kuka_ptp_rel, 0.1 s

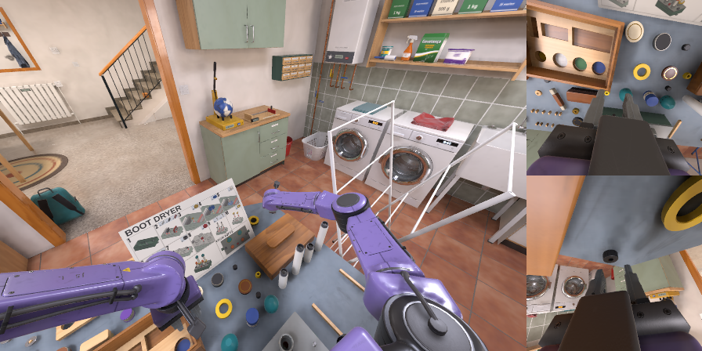R joints 78 43 70 61 -114 -52 -87, 689 -431 45, 51 -34 -79, 56 83 0, 36. L joints 127 16 50 121 -51 -60 109, 362 40 179, 0 0 -100, 16 -99 0, 35. Torso joints 814. Base. Camera 126 -44 745, 69 -41 -59, -50 -86 0

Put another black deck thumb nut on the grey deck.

R: PTP_REL {A1 -0.56, A2 -0.54, A3 -0.36, A4 -0.74, A5 -0.43, A6 0.74, A7 0.36}
